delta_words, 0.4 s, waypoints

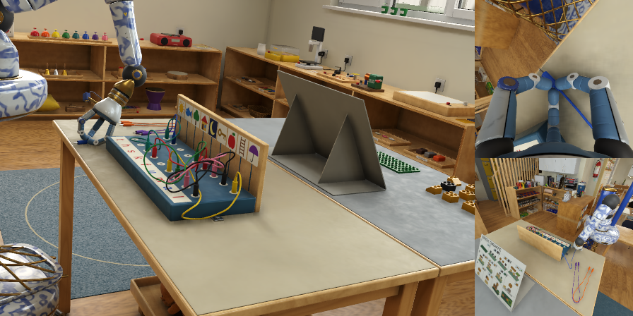R -398 497 1565, -46 80 -40, 61 61 51, 8, tips 0 -12 133, 11 5 133, -10 5 133. Base. Camera 1244, 4 30 95, 99 -12 0

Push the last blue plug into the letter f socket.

R up 9 tipaway 0 close 8t500503498i494498496m506497496 B500500500
